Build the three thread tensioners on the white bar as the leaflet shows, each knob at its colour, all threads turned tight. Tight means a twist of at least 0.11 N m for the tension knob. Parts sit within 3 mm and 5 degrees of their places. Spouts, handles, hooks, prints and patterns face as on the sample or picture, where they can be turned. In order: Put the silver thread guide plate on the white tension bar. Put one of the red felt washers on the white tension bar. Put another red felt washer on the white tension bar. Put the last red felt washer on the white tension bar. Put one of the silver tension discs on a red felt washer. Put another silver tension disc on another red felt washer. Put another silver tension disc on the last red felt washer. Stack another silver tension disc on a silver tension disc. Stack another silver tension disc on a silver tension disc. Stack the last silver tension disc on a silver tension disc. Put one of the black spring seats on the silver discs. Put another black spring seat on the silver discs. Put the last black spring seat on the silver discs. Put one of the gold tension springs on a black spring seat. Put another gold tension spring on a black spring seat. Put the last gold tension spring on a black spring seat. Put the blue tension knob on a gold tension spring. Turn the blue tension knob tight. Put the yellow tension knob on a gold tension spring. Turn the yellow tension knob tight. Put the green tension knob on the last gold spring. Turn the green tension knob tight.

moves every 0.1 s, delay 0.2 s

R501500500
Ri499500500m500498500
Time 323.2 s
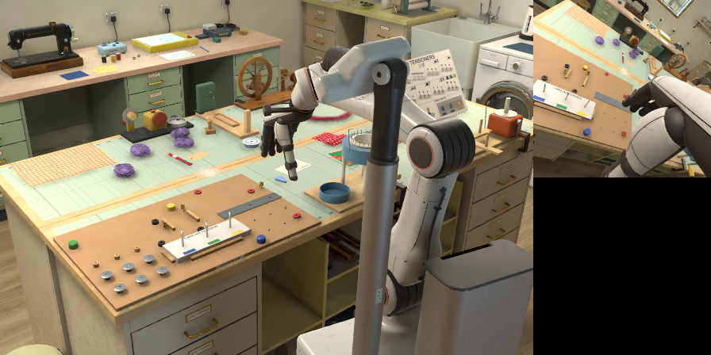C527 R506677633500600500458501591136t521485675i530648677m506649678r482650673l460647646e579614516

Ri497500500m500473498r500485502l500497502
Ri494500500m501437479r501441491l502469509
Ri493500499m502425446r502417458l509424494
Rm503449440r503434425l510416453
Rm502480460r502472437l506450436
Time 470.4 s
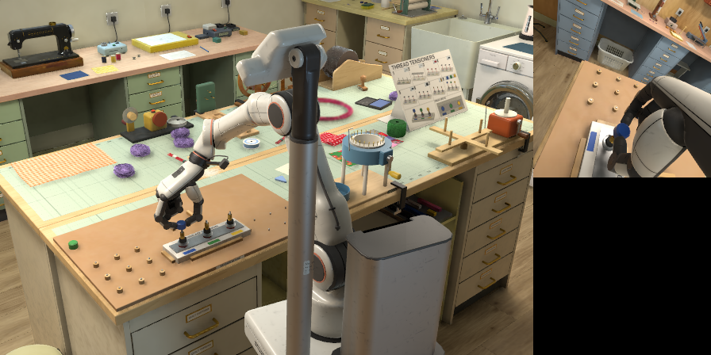C527 R435734639505599488408500461010t524544654i526587656m509564589r486560580l469560572e514624589

hold
hold
R502499499
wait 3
R502500500
hold
R502502499
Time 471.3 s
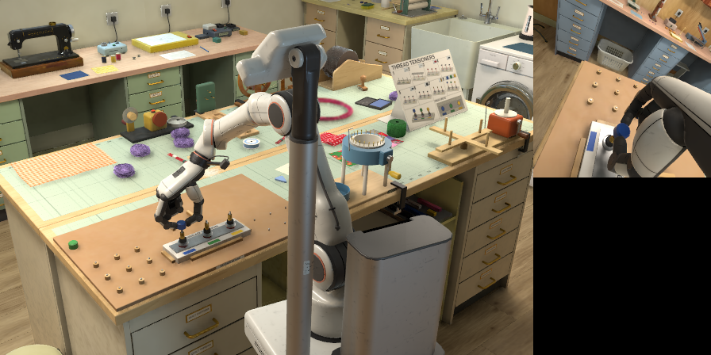C527 R435734639505599488408500461010t524544654i526587656m509564589r486560580l469560572e514624589

R502503499
R502504500
R502504500
R501503500
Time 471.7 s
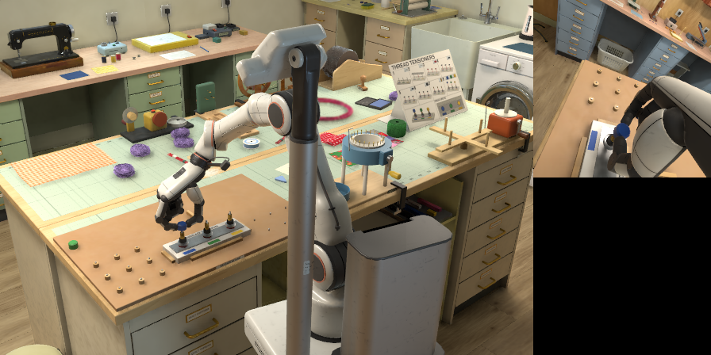C527 R436735639505599488408500461010t524544654i526587656m509564589r486560580l469560572e514624589

R501502499
Rt502510497i501490497r500501499
hold
hold
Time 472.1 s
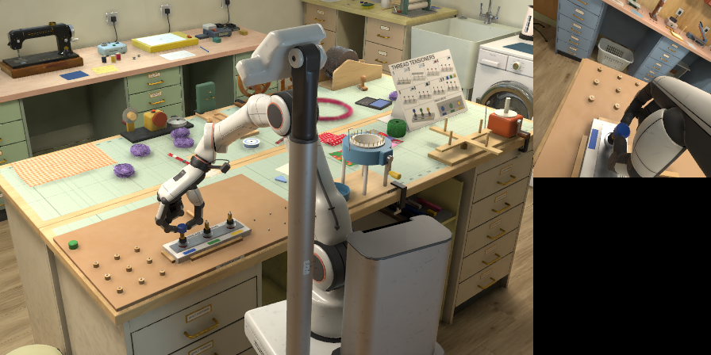C527 R436737640505599488408500461010t524544653i525587656m509564589r486560580l469560572e513624590

hold
R502499500500510500500
R503499500500521500500
R503499499501533501500
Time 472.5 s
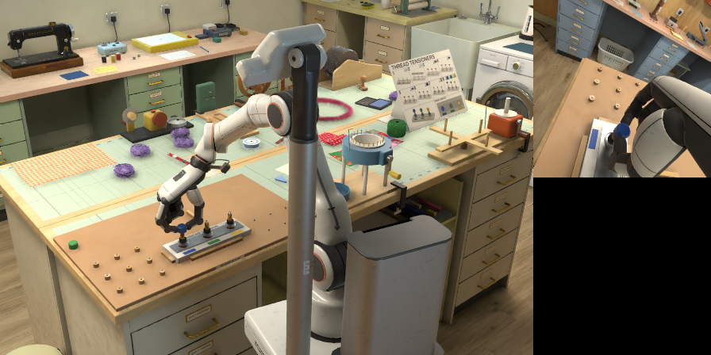C527 R436737640505599488408500461010t525544654i525587657m509564589r486561579l469560572e513624590

R503499499501540501500
R504499499501541501500
R503499499501538500500
R503499499501531500500
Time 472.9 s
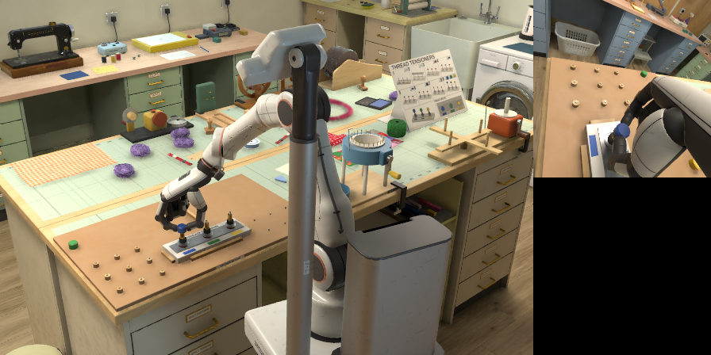C527 R436737640500599487400500504010t525544654i525587657m509564589r486561579l469560572e520618580

R503499498501527500500
R502499498501519500500
R501498499502512500500
R501498499501506500500
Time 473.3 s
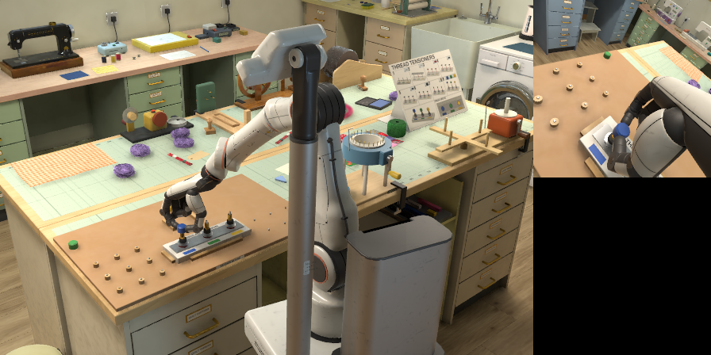C527 R437737640494599488414501551010t525545654i525587657m509564589r486561579l469560572e526615568

hold
hold
Rt501507497i501492496
Rt500502499i500497499
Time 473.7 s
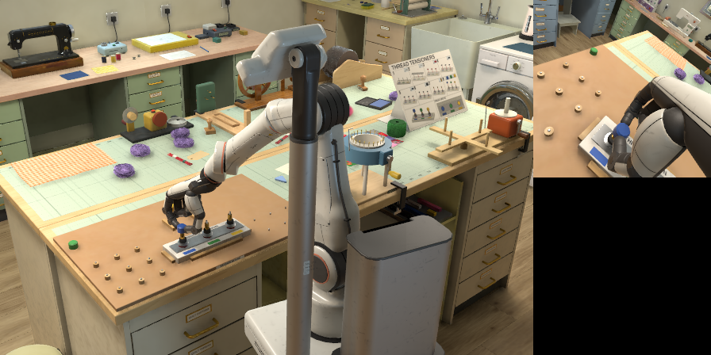C527 R437737640493599489420501560010t525544654i525587657m509564589r486561579l469560572e527614566

R501497499t500499500i500501500
Rt500499500i500501500
R502496499t500498500i500501500
R503496499t500498500i500501500
R504494498t500495500i500506499m500499503r500499502l500499502
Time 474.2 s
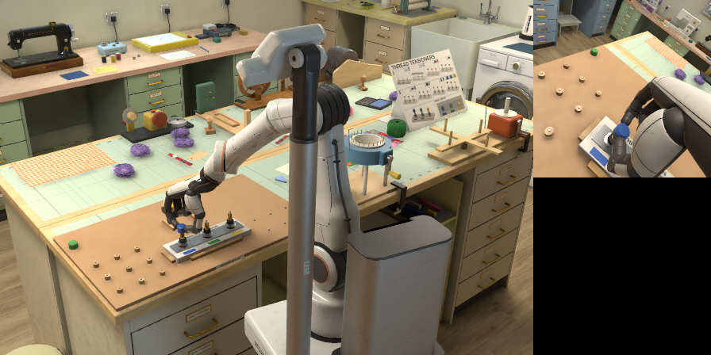C527 R437736639493599490420501560013t525543654i525590658m509564589r486561579l469560572e528614566

R505494497t499490502i499512498m500499508r500496504l500500504
R505492496t495487510i497517506m500499508r500498508l500498505
R505493496t496487517i497516517m500500509r500499506l501497508
R504493496t499488518i499505517m500499508r500500504
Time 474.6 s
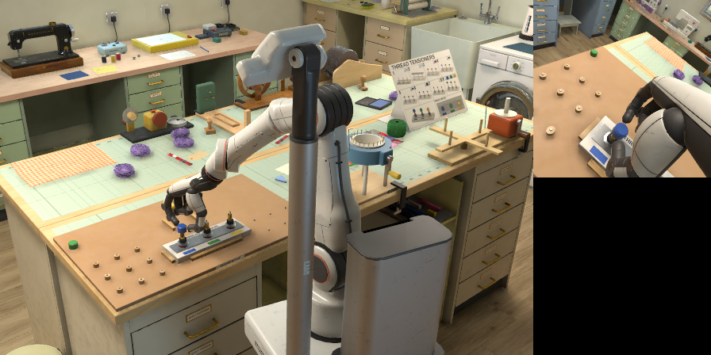C527 R438734639493599490420500560026t524534656i524600657m509563595r486558583l469559575e529614564

R504494497t502493511m500499506r500500503l501500502
R504494498t501497504i500501504m500499503r500500503l501500502
R503496498t501499501r500500503
Rt502500500m500500501r500500503
